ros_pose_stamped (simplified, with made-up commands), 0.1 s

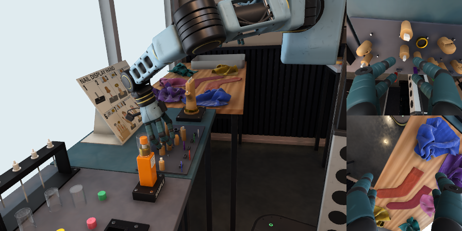R 462 -401 1118, 0 0 -100, 67 74 0, 112, tips 19 -66 131, 19 66 131, -19 66 131, -19 -66 131. L 407 361 902, -32 -12 -94, 33 -94 0, 30, tips 19 23 131, 19 -23 131, -19 -23 131, -19 23 131. Base. Camera -27 976 1275, 51 -78 -36, -85 -52 -7
right_pose: {position: {x: 0.4624, y: -0.4010, z: 1.1180}, orientation: {x: -0.361, y: -0.933, z: -0.001, w: 0.001}}
right_gripper: {position: 0.1117}
right_thumb: {thumb_x: 0.0186, thumb_y: -0.0659, thumb_z: 0.1312}
right_index: {index_x: 0.0186, index_y: 0.0657, index_z: 0.1312}
right_middle: {middle_x: -0.0186, middle_y: 0.0657, middle_z: 0.1312}
right_ring: {ring_x: -0.0186, ring_y: -0.0657, ring_z: 0.1312}
left_pose: {position: {x: 0.4066, y: 0.3607, z: 0.9024}, orientation: {x: 0.971, y: 0.164, z: -0.172, w: 0.031}}
left_gripper: {position: 0.0301}
left_thumb: {thumb_x: 0.0190, thumb_y: 0.0229, thumb_z: 0.1313}
left_index: {index_x: 0.0186, index_y: -0.0234, index_z: 0.1312}
left_middle: {middle_x: -0.0186, middle_y: -0.0227, middle_z: 0.1308}
left_ring: {ring_x: -0.0186, ring_y: 0.0228, ring_z: 0.1308}
base: {forward: 0.0000, left: 0.0000, turn_left: 0.000}

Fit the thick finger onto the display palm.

right_pose: {position: {x: 0.4622, y: -0.4011, z: 1.1180}, orientation: {x: -0.361, y: -0.933, z: -0.002, w: 0.001}}
left_pose: {position: {x: 0.4068, y: 0.3601, z: 0.8839}, orientation: {x: 0.971, y: 0.168, z: -0.170, w: 0.032}}
left_gripper: {position: 0.0298}
left_thumb: {thumb_x: 0.0190, thumb_y: 0.0231, thumb_z: 0.1313}
left_index: {index_x: 0.0186, index_y: -0.0230, index_z: 0.1307}
left_middle: {middle_x: -0.0186, middle_y: -0.0236, middle_z: 0.1311}
left_ring: {ring_x: -0.0186, ring_y: 0.0231, ring_z: 0.1308}
